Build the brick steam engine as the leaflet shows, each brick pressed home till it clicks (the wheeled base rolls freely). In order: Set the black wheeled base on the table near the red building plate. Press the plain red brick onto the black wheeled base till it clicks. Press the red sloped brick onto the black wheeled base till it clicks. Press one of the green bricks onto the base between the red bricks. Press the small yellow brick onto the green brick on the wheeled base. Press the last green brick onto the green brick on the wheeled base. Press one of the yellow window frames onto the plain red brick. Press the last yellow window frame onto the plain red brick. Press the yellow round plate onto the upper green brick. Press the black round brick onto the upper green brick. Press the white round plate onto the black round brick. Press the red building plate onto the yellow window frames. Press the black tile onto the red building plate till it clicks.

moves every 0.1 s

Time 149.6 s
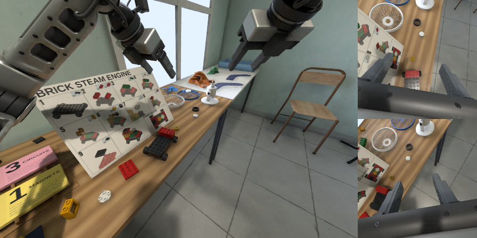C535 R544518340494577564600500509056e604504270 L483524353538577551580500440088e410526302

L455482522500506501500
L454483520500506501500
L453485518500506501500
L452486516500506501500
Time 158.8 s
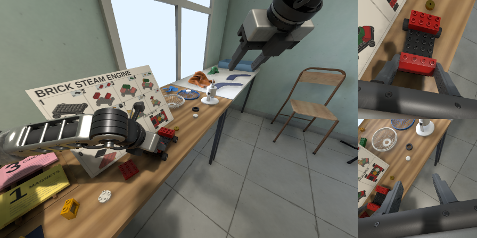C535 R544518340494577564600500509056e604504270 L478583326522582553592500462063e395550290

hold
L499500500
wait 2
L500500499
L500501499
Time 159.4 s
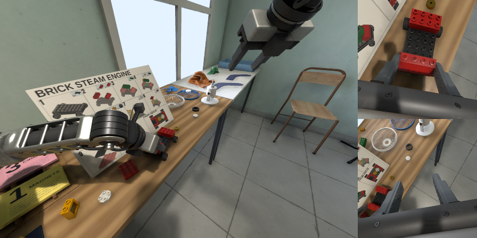C535 R544518340494577564600500509056e604504270 L477583326522582553592500462063e394550289

L500503499
L500505499
L500505500
L500505500
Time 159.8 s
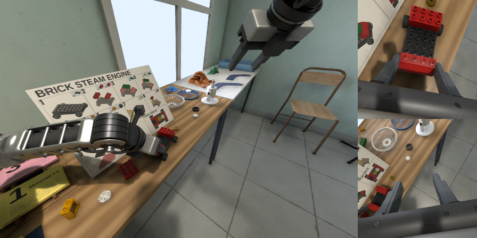C535 R544518340494577564600500509056e604504270 L477584326522582553592500462063e394551289

L500508500499500501500
L499513500497500501500
L499516499496500501500
L499519498495500502500
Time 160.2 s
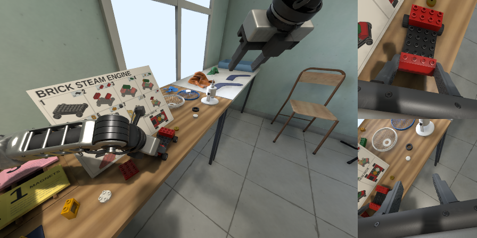C534 R544518340494576564600500509056e604504271 L477585327523581554592500462063e394552289

hold
L499515498
L499509498497500501500
L499502498499500500500
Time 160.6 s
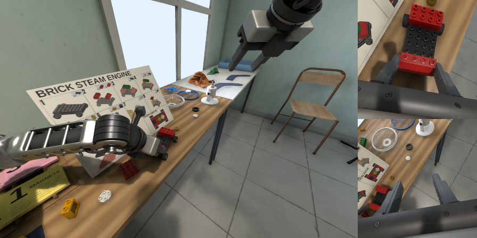C535 R544518340494576564600500509056e604504271 L477585326522582553592500462063e394552289

L499500499
hold
hold
hold
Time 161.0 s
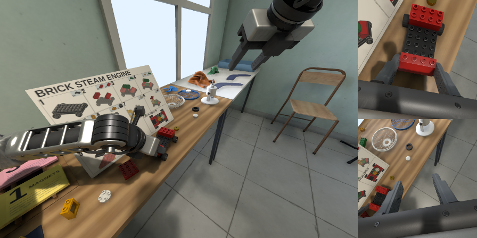C535 R544518340494577564600500509056e604504270 L477585326522582553592500461063e394552289

L500500500500499500510
hold
L500499500500500500500
L500491500
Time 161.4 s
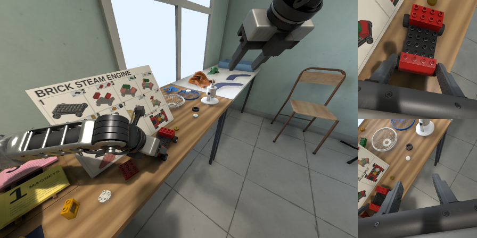C535 R544518340494577564600500509056e604504270 L477585326522582553592500462073e394552289

L500481500
L500470501501497500500e506484509
L499463503501493500483
L499455506502490499500
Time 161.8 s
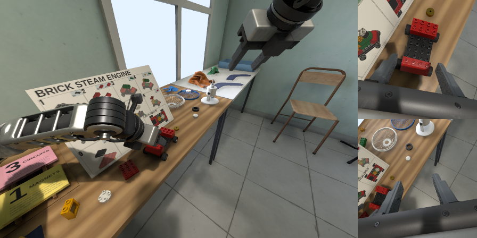C535 R544518340494577564600500509056e604504270 L477573326519581555594500467069e396546292

L498450508502487499500
L498447509503486499500e518466516
L498447510503486500500e514453511
L497451509503487500500e512448504
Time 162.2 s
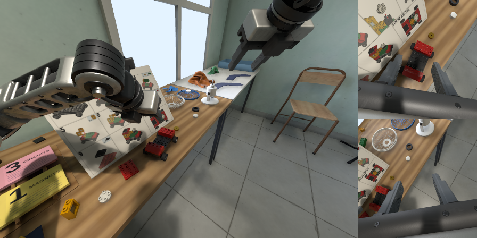C535 R544518340494577564600500509056e604504270 L476551330509579561599500486056e403531298

L497456508502488500500e509450498
L498464507502490500500e508457495
L499472505502492500500e507470496
L500484503e503484497
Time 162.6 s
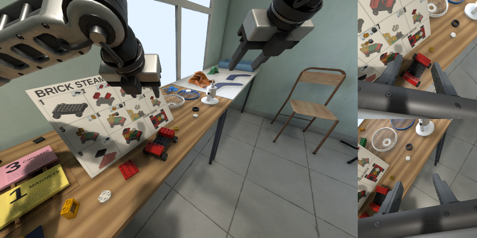C535 R544518340494577564600500509056e604504270 L475535333499577564600500501056e407513297

hold
L500500500500500500500
hold
B500500499
B500500492
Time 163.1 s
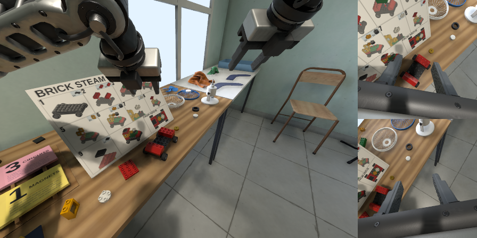C535 R544518340494577564600500509056e604504270 L475533333498577564600500502056e407512297

B500500480
R501500500 B500500465
B500500452
R501500499 L501500500 B500500441
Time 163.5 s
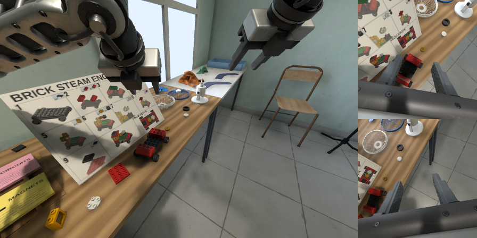C535 R544518340494577564600500509056e604504270 L475533333499577564600500502056e407512297

R501500499 B500500433
L501500500 B500500428
B500500427
B500500430
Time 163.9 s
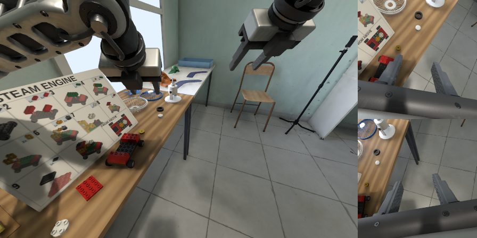C535 R544518340494577564600500509056e604504270 L476533333498577564600500502056e407512297

B500500435
B500500442
B500500453
B500500466
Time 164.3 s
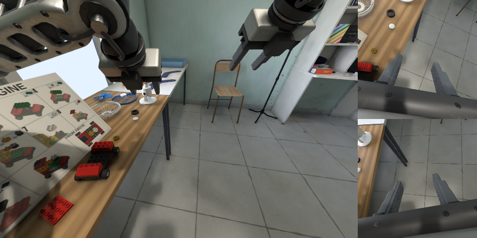C535 R544518340494576564600500510056e604504270 L476533333498577564600500502056e407512297

R499500501 L499500500 B500500480
B501500493
L498500500 B506500500
R499501500 B513500502
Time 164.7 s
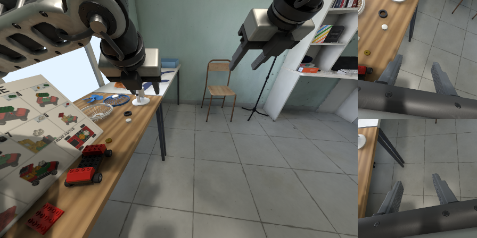C534 R544518340494576564600500509056e604504271 L475533333498577564600500502056e407512297

R499501501 B521500501
B529500500
B536500500
B543500500
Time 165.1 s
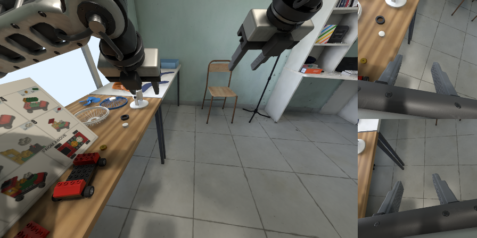C535 R544518340494576564600500509056e604504271 L475533333499577564600500502056e407512297

B549500500
B554500500
B558500500
B563500501
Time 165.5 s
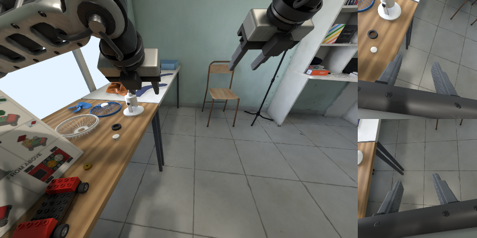C535 R544518340494576564600500509056e604504271 L475533333499577564600500502056e407512297

B566500501
B569500501
B570500500
B571500500
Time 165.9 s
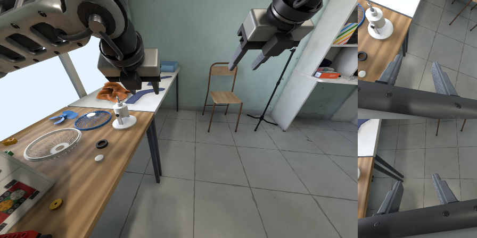C535 R544518340494577564600500509056e604504270 L475533333499577564600500502056e407512297

B571500500
B571500501
B569500501
B566500500
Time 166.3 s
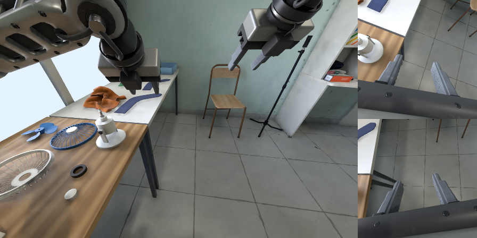C535 R544518340494577564600500509056e604504270 L475533333498577564600500502056e407512296

B562500500
B558500501
B553500501
B547500500
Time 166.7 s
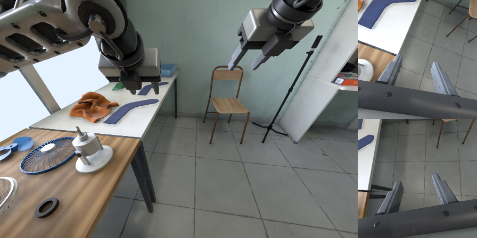C535 R544518340494577564600500509056e604504270 L475533333498577564600500502056e407512296

B541500500
B535500500
B528500500
B520500500
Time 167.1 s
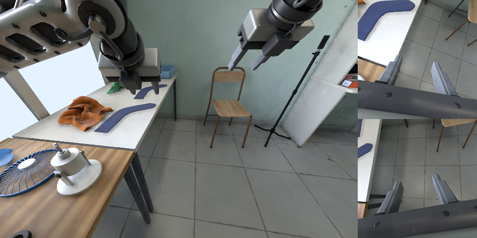C535 R544518340494577564600500509056e604504270 L475533333498577564600500502056e407512296

B512500500
hold
B501500503
B500500507
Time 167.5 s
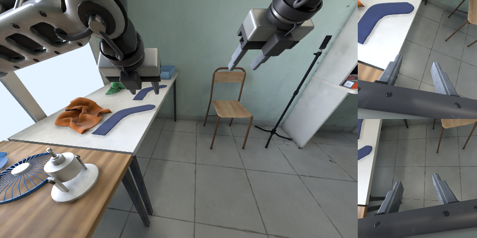C535 R544518340494577564600500509056e604504271 L475533333498577564600500502056e407512297

B500500511
B500500516
B500500521
B500500525
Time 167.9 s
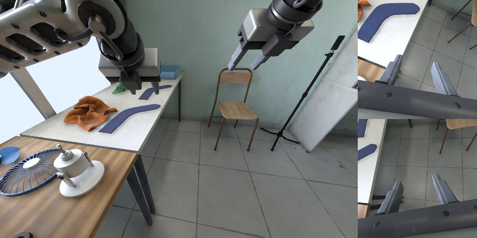C535 R544518340494577564600500509056e604504270 L475533333498577564600500502056e407512297

B501500529
B501500534
B500500539
R499500500 L499500500 B500500543
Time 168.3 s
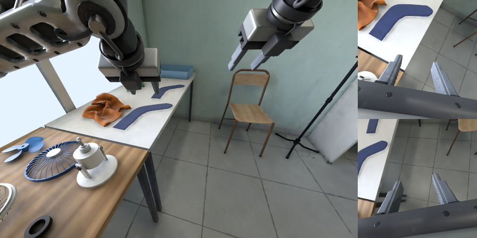C535 R544518340494577564600500509056e604504270 L475533333498577564600500502056e407512297

B500500547
B500500550
B500500554
B500500558
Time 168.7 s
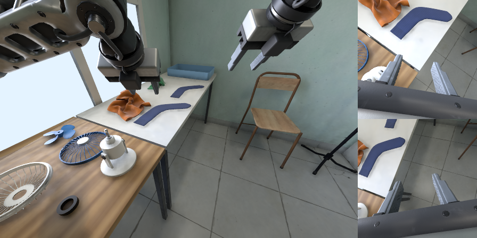C535 R543518340494577564600500509056e604504271 L475533333499577564600500502056e406512297

B500500562
R499500500 B500500565
B500500568
B500500570
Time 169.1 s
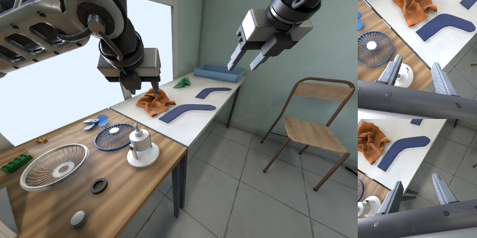C535 R543518340494577564600500509056e604504271 L475533333499577564600500502056e406512296

L499500500500499500500 B500500573
B500500576
B500500578
B500500580
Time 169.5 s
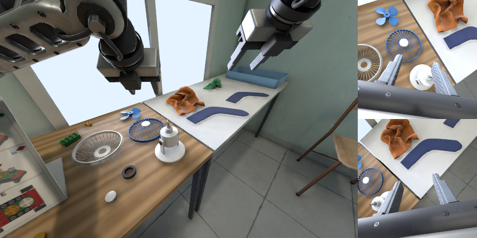C535 R543518340494577564600500509056e604504271 L475533333498577564600500503056e407512296

B500500581
B500500583
B500500584
B500500585
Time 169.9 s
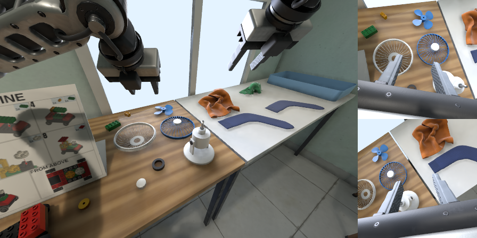C535 R543518340494577564600500509056e604504271 L475533333498577564600500503056e406512296

B500500586
B500500587
B500500587
B500500587
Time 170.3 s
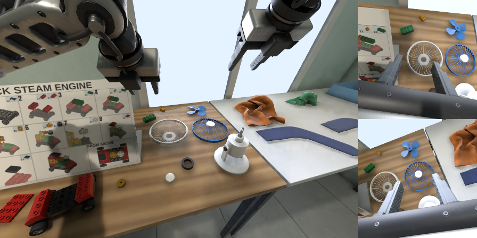C535 R543518340494577564600500509056e604504271 L475533333498577564600500503056e407512296

B500500587
B500500586
B500500585
B500500584
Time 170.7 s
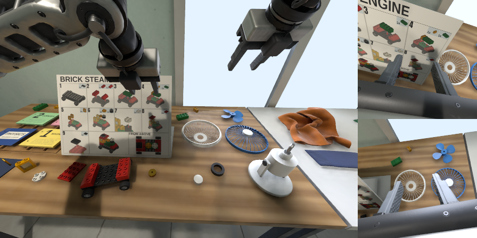C535 R543518340494577564600500509056e603504271 L475533333498577564600500503056e406512296

B500500583
B500500582
B500500580
B500500577
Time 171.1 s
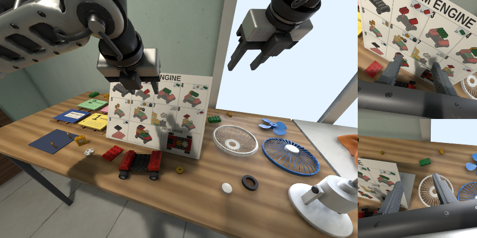C535 R543518340494577564600500509056e604504271 L475533333498577564600500503056e407512296

B500500575
B500500573
B500500571
B500500567
